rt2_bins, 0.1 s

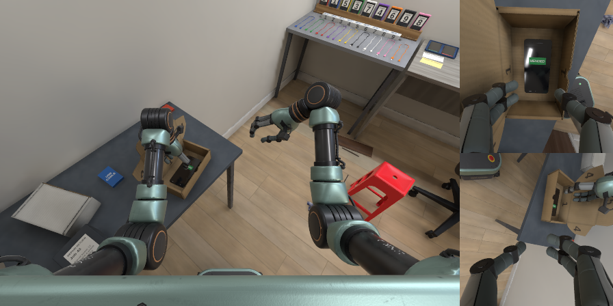R 567 -103 994, 12 60 -79, 16 78 61, 32, tips 0 -25 145, 12 24 146, -12 23 147. L 525 198 888, 4 -1 -100, -45 -89 -1, 57, tips 0 38 146, 12 -37 147, -12 -37 147. Base. Head 0 55. Camera 127 -1 1523, 57 0 -82, 0 -100 0

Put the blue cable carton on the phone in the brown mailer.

0 128 128 128 128 128 128 190 128 128 128 128 128 128 128 128 128 112 133 134 128 117 126 139 128 128 128 128 128 128 128 128 128 128 128 128 128 128
